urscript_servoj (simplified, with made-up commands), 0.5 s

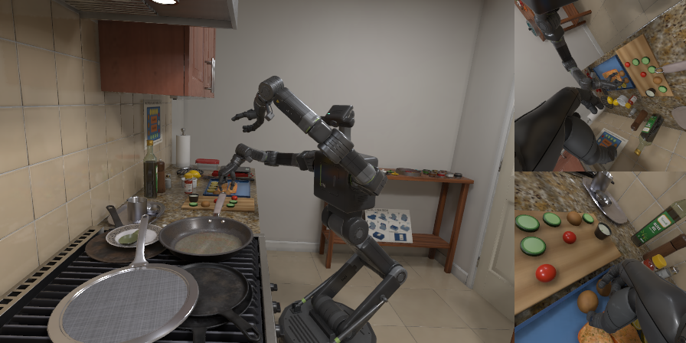R joints 67 72 -51 111 70 -72 28, 495 -341 954, 0 0 -100, 99 16 0, 28, tips 14 16 124, 15 75 125, 7 44 67, -10 41 59, -22 41 54. L joints 125 20 -74 55 133 -83 -133, 548 0 1324, 66 -63 -40, 74 46 49, 66, tips 15 -6 124, 24 -88 125, 6 -87 126, -10 -40 66, -22 -39 60. Torso joints 244. Base. Camera 959 1204 1417, -37 -90 -22, -93 37 6
right: servoj([1.1691, 1.2493, -0.8892, 1.9439, 1.2142, -1.2485, 0.4870])
right: rq_move(180)
right: set_thumb([0.014, 0.016, 0.124])
right: set_index([0.015, 0.075, 0.125])
right: set_middle([0.007, 0.044, 0.067])
right: set_ring([-0.010, 0.041, 0.059])
right: set_little([-0.022, 0.041, 0.054])
left: servoj([2.1819, 0.3437, -1.2965, 0.9633, 2.3139, -1.4552, -2.3153])
left: rq_move(79)
left: set_thumb([0.015, -0.006, 0.124])
left: set_index([0.024, -0.088, 0.125])
left: set_middle([0.006, -0.087, 0.126])
left: set_ring([-0.010, -0.040, 0.066])
left: set_little([-0.022, -0.039, 0.060])
set_torso([0.244])
set_base([0.000, 0.000, 0.0000])

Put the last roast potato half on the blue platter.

right: servoj([1.3378, 0.9344, -0.9445, 1.6650, 1.2835, -1.3151, 0.1963])
right: rq_move(146)
right: set_thumb([0.015, 0.008, 0.124])
right: set_index([0.015, 0.084, 0.125])
right: set_middle([0.006, 0.044, 0.073])
right: set_ring([-0.010, 0.041, 0.062])
right: set_little([-0.022, 0.041, 0.057])
left: servoj([2.1838, 0.3444, -1.2960, 0.9652, 2.3140, -1.4549, -2.3134])
left: rq_move(78)
left: set_middle([0.006, -0.088, 0.126])
left: set_little([-0.021, -0.039, 0.060])
